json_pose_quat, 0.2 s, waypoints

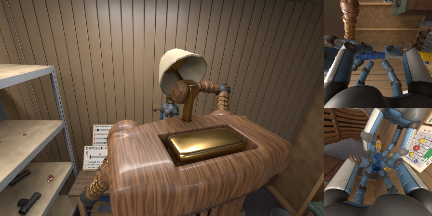R 414 -88 591, 0 0 -100, 77 -63 0, 20, tips 0 -20 177, 14 8 176, -9 20 177, -21 -8 179. L 416 -73 530, -27 -96 0, -68 19 -71, 50, tips 0 34 178, 36 1 177, -2 -35 178, -33 -1 178. Base. Camera -453 298 1127, 86 -33 -39, -33 -94 5
{"right": {"position": [0.414, -0.088, 0.591], "rotation": [0.001, 0.904, 0.428, -0.002], "gripper": 0.020, "thumb": [0.000, -0.020, 0.177], "index": [0.014, 0.008, 0.176], "middle": [-0.009, 0.020, 0.177], "ring": [-0.021, -0.008, 0.179]}, "left": {"position": [0.416, -0.073, 0.530], "rotation": [0.359, 0.178, -0.683, 0.611], "gripper": 0.050, "thumb": [0.000, 0.034, 0.178], "index": [0.036, 0.001, 0.177], "middle": [-0.002, -0.035, 0.178], "ring": [-0.033, -0.001, 0.178]}, "base": [0.000, 0.000, 0.000]}

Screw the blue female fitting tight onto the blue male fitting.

{"right": {"position": [0.413, -0.088, 0.589], "rotation": [0.000, 0.904, 0.428, 0.001], "gripper": 0.005, "thumb": [0.000, 0.002, 0.163], "index": [-0.011, -0.005, 0.159], "middle": [0.001, -0.013, 0.155], "ring": [0.017, 0.002, 0.152]}, "left": {"position": [0.421, -0.055, 0.530], "gripper": 0.058, "thumb": [0.000, 0.039, 0.179], "index": [0.042, 0.000, 0.179], "middle": [0.000, -0.038, 0.178], "ring": [-0.039, 0.000, 0.179]}}
